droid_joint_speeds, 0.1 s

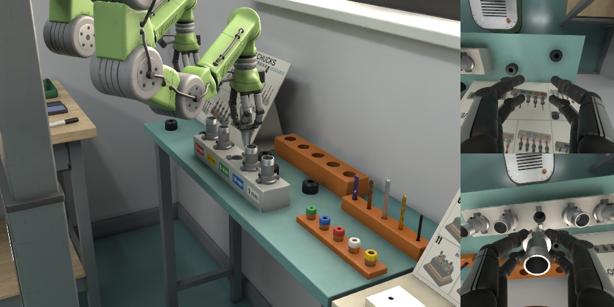R joints -33 -4 52 67 115 152 63, 447 33 160, 2 0 -100, 7 100 0, 25, tips 19 -20 146, 18 20 146, -18 20 146, -18 -21 146. L joints 32 -13 73 53 61 -148 -61, 441 423 187, 1 0 -100, 0 100 0, 42, tips 18 29 146, 18 -29 147, -18 -29 146, -18 29 146. Torso joints 842. Base. Camera -199 -1179 655, 41 83 -39, 89 -45 -1

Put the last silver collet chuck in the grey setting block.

[-0.06, 0.08, -0.70, 0.41, 0.50, -0.55, 0.43, 0.92, 0.000, 0.000, 0.000, 0.000, 0.000, 0.000, 0.000, 0.000, 0.000, 0.000, 0.000, 0.000, -0.01, 0.02, -0.02, -0.01, -0.01, 0.01, 0.00, 0.67, 0.000, 0.000, 0.000, 0.000, 0.000, 0.000, 0.000, 0.000, 0.000, 0.000, 0.000, 0.000, 0.001, 0.000, 0.000, 0.00]
